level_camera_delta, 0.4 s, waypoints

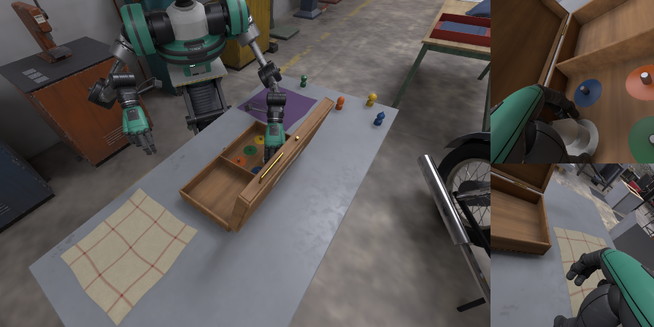R -356 534 566, 4 100 -8, 34 -9 -94, 50, tips 15 14 124, 24 80 125, 6 80 125, -10 40 66, -22 39 60. L 62 656 602, 0 100 -9, 11 9 99, 48, tips 15 -13 124, 24 -76 126, 6 -76 125, -10 -41 63, -21 -40 57. Base. Camera 681, -4 75 66, 100 5 0

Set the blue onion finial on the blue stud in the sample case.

R500500500500500500501t500500500i500500500m500500500r500499500l500500500 L502442503499500500504t500499500i500497500m500497500r500500502l500500501 B500500500
